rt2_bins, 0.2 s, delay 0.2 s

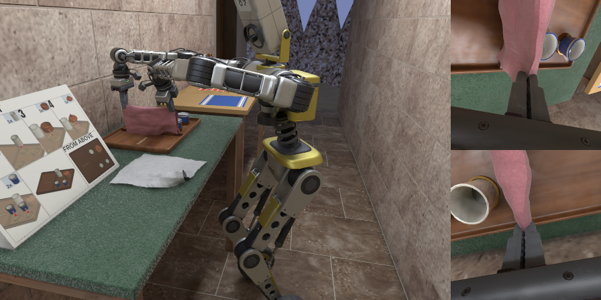R 565 -326 132, 0 0 -100, 49 87 0, 2. L 378 -212 138, -26 -46 -85, -42 -74 53, 2. Base. Camera 544 1078 480, -27 -88 -38, -96 29 1

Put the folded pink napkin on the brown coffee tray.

0 135 141 113 137 122 128 245 136 141 111 146 117 128 253 128 128 128
